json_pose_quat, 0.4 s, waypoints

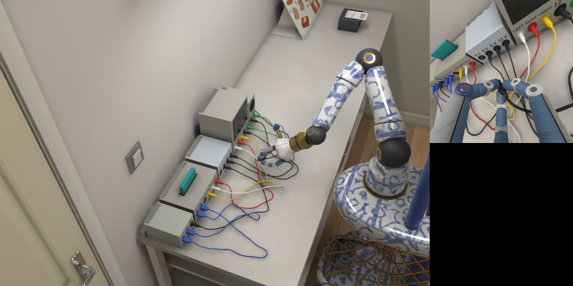R 523 65 923, 76 19 -62, -48 -49 -73, 8, tips 0 -13 145, 9 6 145, -10 6 145. Base. Camera 68 1230 2287, 35 -61 -71, -90 -43 -8
{"arm": {"position": [0.523, 0.065, 0.923], "rotation": [0.287, -0.799, 0.415, -0.326], "gripper": 0.008, "thumb": [0.000, -0.013, 0.145], "index": [0.009, 0.006, 0.145], "middle": [-0.010, 0.006, 0.145]}, "base": [0.000, 0.000, 0.000]}

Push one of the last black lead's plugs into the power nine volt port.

{"arm": {"position": [0.592, 0.136, 0.896], "rotation": [0.244, -0.698, 0.513, -0.435], "gripper": 0.000, "thumb": [0.000, -0.006, 0.141], "index": [-0.009, 0.000, 0.134], "middle": [0.010, -0.001, 0.133]}}
